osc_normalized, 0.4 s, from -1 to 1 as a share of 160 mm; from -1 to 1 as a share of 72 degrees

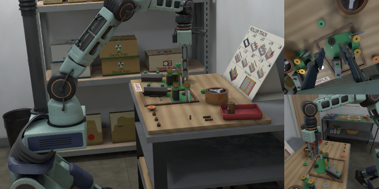R 546 218 132, 1 0 -100, -19 -98 0, 47. Base. Camera 160 -1558 614, 10 95 -31, 99 -12 -5

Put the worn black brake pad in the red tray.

[-0.004, 0.003, -0.203, 0.000, 0.000, 0.000, 0.32, 0.000, 0.000, 0.000]
